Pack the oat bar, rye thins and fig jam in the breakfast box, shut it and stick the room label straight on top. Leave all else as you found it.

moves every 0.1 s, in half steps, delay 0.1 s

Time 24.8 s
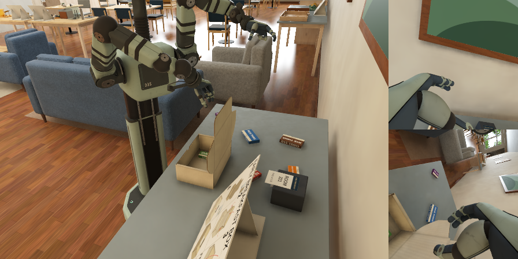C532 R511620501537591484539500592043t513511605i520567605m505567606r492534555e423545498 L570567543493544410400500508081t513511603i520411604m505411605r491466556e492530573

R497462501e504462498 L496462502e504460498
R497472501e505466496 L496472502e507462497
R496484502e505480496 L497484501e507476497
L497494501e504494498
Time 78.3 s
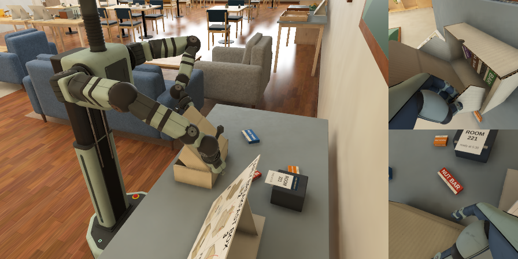C532 R512662458473552581562574473081t512492604i520583606m506587605r492534556e444584440 L507655515578561491513498599000t512463602i519453604m504453603r491464547e495587603

hold
R498498499
hold
hold
R497500501
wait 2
R496500502
R492502504
R488504507
R487506508500498500500 Lt504484492i499506498m500507497
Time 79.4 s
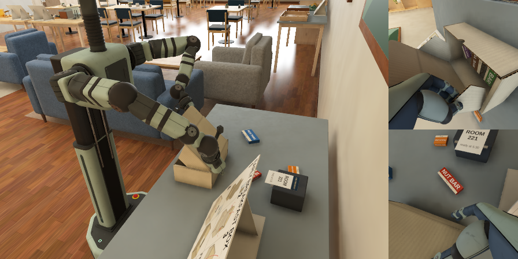C532 R512663459473552581562574473081t512492604i520583606m506587605r492534556e444583439 L507655515578561491513498599000t512463602i519453604m504453603r491464547e495587603

R489504509 Lt500501500i500501500m500501500
R489504509500498500500 Li500499500m500499500
R491502506 L497502501
R495502504 L491502503499508504500t501499499i500498500m500498500
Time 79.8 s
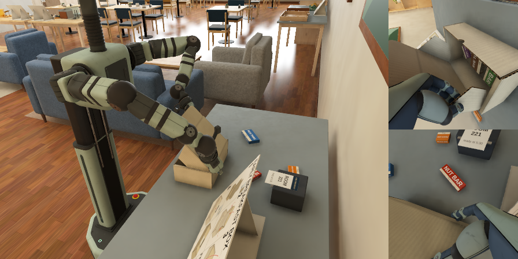C532 R510664461471552580562574474081t512492604i520583606m506587605r492534556e444582439 L507655515578562492512498599002t511467602i519453604m504452603r491463547e495587603

L479500510500520507500i500498500
L470498521498532511500t501502500i500496500m500496500
L462498528495542516500i500498500
L466498530494550520500i500499500m500498500
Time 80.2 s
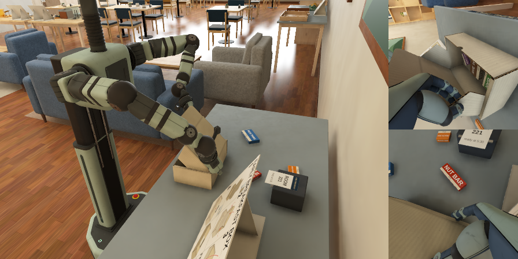C532 R510665461471552581562574475081t513491604i520583606m506587605r492534556e444582439 L503655517573566481526499597004t512467602i519451604m504450603r491463547e492586610

L476498530495550523500t500505501i501499501m500499501r500502503e466486555
L481494528497544529500t500503503i501498502m501500502r500503508e474490536
L481488526500532536500t500501502i501501501m501502501r500502508
Rt499501500 L476476515506518542500i500503501m501503501
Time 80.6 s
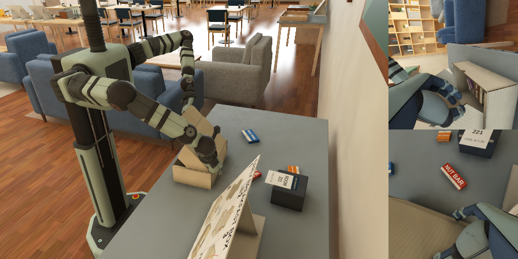C532 R510664461471552581562574474081t513491604i520583606m506587605r492534556e444582439 L496655523546577455559512580011t512471604i520448605m505447605r492466552e484582623

L466466504510504550500t501495500i500505500m500504500
Rt499502500 L457458489514496552500i500505500m500505500
L454452475516492552500t500496500i500506500m500505500
Rt499503500 L455450463520490549500t500496500i500506500m500505500
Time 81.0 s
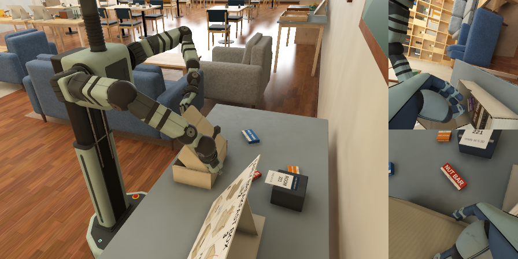C532 R510664461471552581562574475081t513491603i520583606m506587605r492534556e444582439 L489649524517589459556526579003t513468604i520453606m505452605r491466556e484578622

L460450455522486546500t500496500m500505500
Rt499503500 L466452449522484543500t501491497i499506498m500504498r500500499
Rt498503500 L469454446524482544500t503478490i496512495m499511494r500500497
Rt498504501 L474456442525478543500t503475487i496513494m499512493
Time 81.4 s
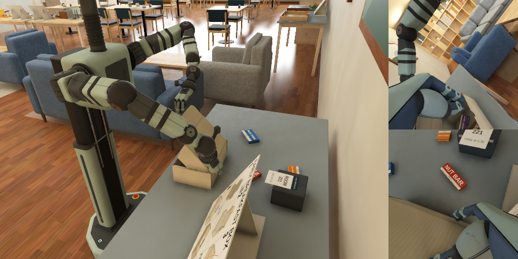C532 R510664461471552581562574475080t514493603i520583606m506587605r492534556e444582439 L479639515488596474538529588000t513464604i520458606m505457605r491466555e488571612

L480460436525474538500t502483493i498509496m499508496r500500498
L482464429525468538500t501493497i501505498m500502499r500500498
L485468425526464536500t501500500i501502500m501499501r500500498e516494429
Rt497503500 L486474426526462534500t500500499r500500498
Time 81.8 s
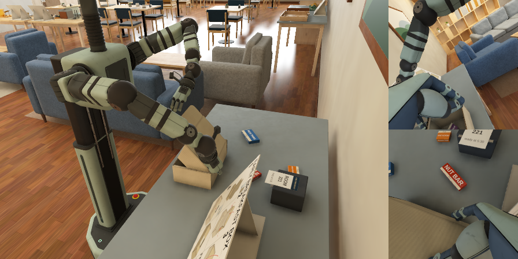C532 R510664461471552581562574475079t514494604i520584606m506587605r492534556e444582439 L474630502463592487512519597000t512461603i520458605m504459604r491466552e492565598

L488478427524458533500i500502499r500499498
L492484435522458529500
L495492446518458527500r500499500
L496498462515464522500t500497499m499501499
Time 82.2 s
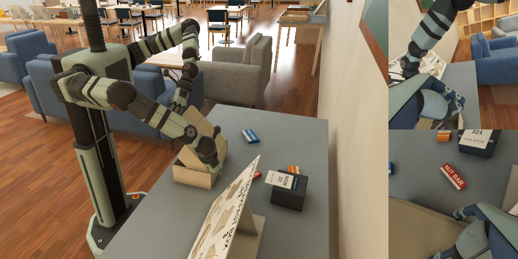C532 R510664461471552581562574475078t514495604i520584606m506587605r492534556e444582439 L471625486445583489480500598000t512464604i520460605m505457605r491465550e494564584

L498500477510472514500i500499500r500500501
Rt496502500 L499500490506484506500
Lt500497499
L497498501
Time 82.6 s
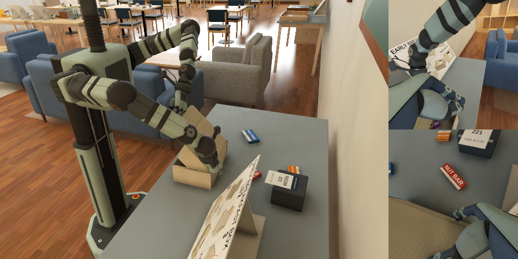C532 R510664461471552581562574475078t514495604i520584606m506587605r492534556e444582439 L471625480438577484461488591000t512464604i520460605m504458605r491465551e494564578

L497498501500500500500
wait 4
Rt496501500
hold
Lm501501500
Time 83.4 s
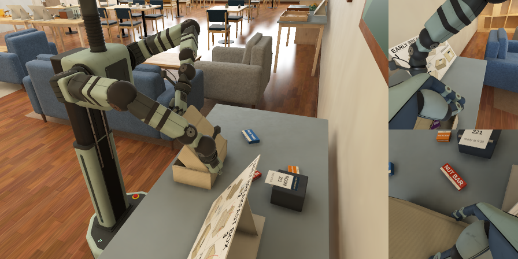C532 R510664461471552581562574475078t513495604i520584606m506587605r492534556e444582439 L471625480438577484461488591000t512464604i520460605m504458605r491465551e494564578

Rt496502500
hold
Rt497502500 Lt500498499
hold
L500500500
L506504494500498500500
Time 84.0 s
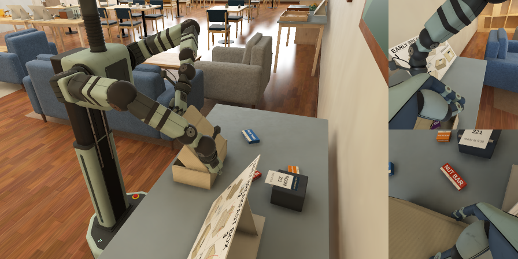C532 R510664461471552581562574475078t513495604i520585606m506587605r492534556e444582439 L471625480438577484461488591000t512465603i520460605m505458605r491465551e494564578

L509512489498496499500
L507522490498494496500
L499532494499496494500
Rt498501500 L493540500498498492500m500499500
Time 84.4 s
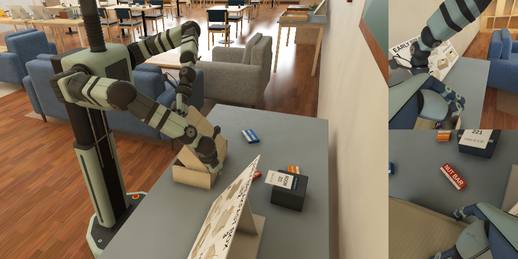C532 R510664461471552581562574474077t513496604i520585606m506587605r492534556e444582439 L472628478440578481458490590000t512465604i520460605m505460604r491465551e494565577

L489544505496498488500
Rt499499500 L491548506495498485500
Rt500497500m498496501 L494550506494496484500m499497501
Rt502496500m497495501 L498550503490496479500e510536499
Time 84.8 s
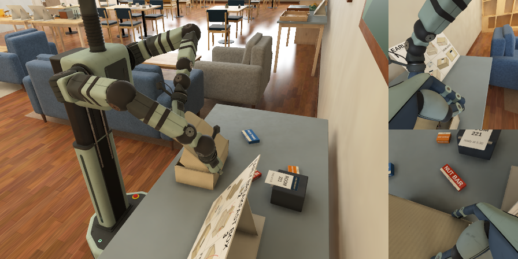C532 R510664461472553580563573474081t511496604i520586605m508592604r492534556e444582439 L469637478449583477458499591000t512466604i520460605m505462603r491465551e495569575

Rt502496500m496493502 L503550502488496475500t500497498m499495502
Rm496490502 L511550498484496473500
Rm495488503 L515552495484494470500
Rm495487503 L515548495480496468500
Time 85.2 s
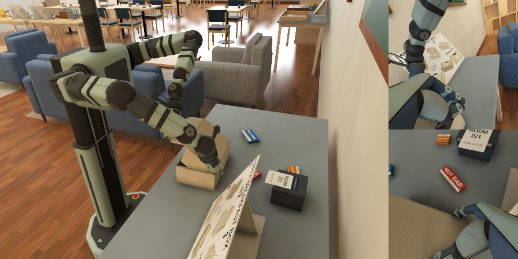C532 R510664460473553580564573474081t514490603i520587605m507592604r492534556e444582439 L469648478466588467457517589000t512467603i520460605m504462603r491465551e497578575

Rt499500500m496491502 L513542494478498464500
Rt498508503i500498501m498493502r500500499 L516540494476498460500
Rm499495501r500500498 L520536492475498457500
L525534490475500455500
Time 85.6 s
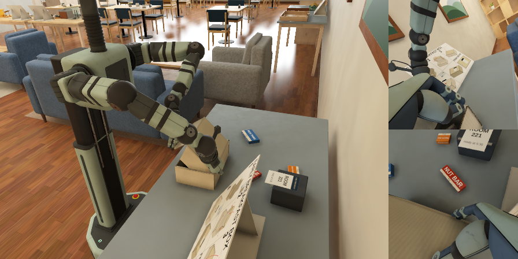C532 R510664461472553580563573474081t515491604i520584606m506590605r492534555e444582439 L474656475491587452465543583000t512466603i520460605m504460604r491465551e498592575

Rr500500498 L528534490476500453500
Rt498505501m499495501r500500498 L534530489475500450500e487582491
L533524490479500452500e484574492
Rr500501498 L525518495484500463500e487550491
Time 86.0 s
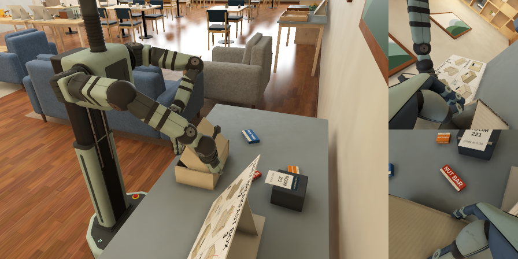C532 R510664461472552580563573474081t515493604i520584606m506590605r492534552e444582439 L480662473516578439482563576000t512466603i520460605m504460604r491465551e497605574

Rt498503501m499496501 L510506499492500483500
Rt498502501i500501500m499497501r500501498 L487490506506498516500
Rt498500500i500502500 L469472511519498544500
Rm499498501r500500501 L458458513526498555500m500499500
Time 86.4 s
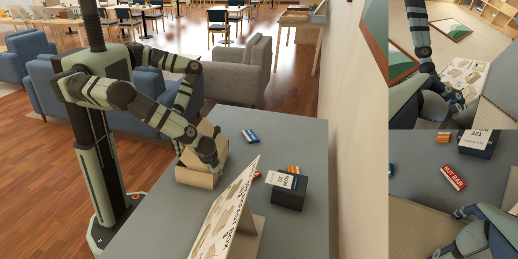C532 R510664461472552580563573474081t515493604i520585606m506589605r492535550e444582439 L480662473518577439483564575000t512466603i520460605m504459604r491465551e496609573

L456450516529498555500
Rt498502500m499498500r500500501 L459444519525498545500e506402509
Rt498501500 L465438520521498533500m501500500e499416509
Rt498503501i500498500m499496500 L473434518514500519500e494422508
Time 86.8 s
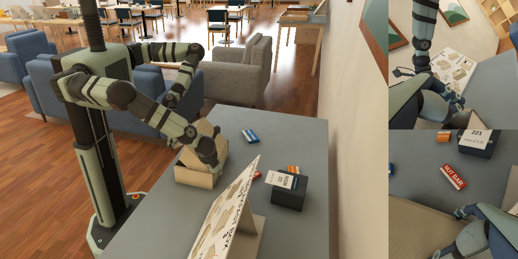C532 R510664461472552580563574474081t514493604i520586605m506588605r492535551e444582439 L471652477488588454463539584000t512465603i520460605m504458604r491465551e498589575

L485432512506500509500
Rt499503501r500500501 L503430499
Rt499501500 L519438489499500502500m500501500
Rr500499502 L527456484
